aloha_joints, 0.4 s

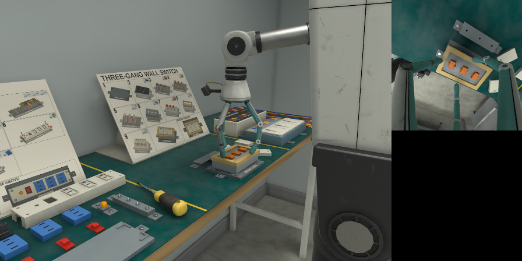R joints 35 80 -48 109 -103 80 -61, 390 -395 63, 0 0 -100, -3 -100 0, 89, tips 0 -48 199, 46 26 200, -45 26 200. Torso joints 397. Base. Camera -28 353 359, 57 -77 -27, -80 -59 1
[0.618, 1.404, -0.844, 1.909, -1.791, 1.398, -1.067, 0.51, 0.000, -0.048, 0.199, 0.046, 0.026, 0.200, -0.045, 0.026, 0.200, 0.397, 0.000, 0.000, 0.000]

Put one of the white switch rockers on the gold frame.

[0.600, 1.485, -0.817, 1.860, -1.715, 1.372, -0.662, 0.46, 0.000, -0.047, 0.199, 0.040, 0.024, 0.200, -0.040, 0.024, 0.200, 0.397, 0.000, 0.000, 0.000]
